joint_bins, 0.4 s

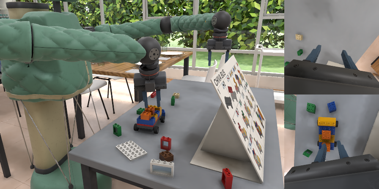R joints 115 66 -117 117 -75 71 122, 671 -333 852, 1 24 -97, 97 24 7, 34. L joints 98 30 -92 82 -84 93 -39, 897 102 926, 0 0 -100, 100 -4 0, 67. Torso joints 493. Base. Camera 874 -1083 1154, -29 90 -32, 95 30 -2

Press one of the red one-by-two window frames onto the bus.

125 127 131 117 122 140 66 79 128 128 128 128 128 128 128 156 128 128 128 128
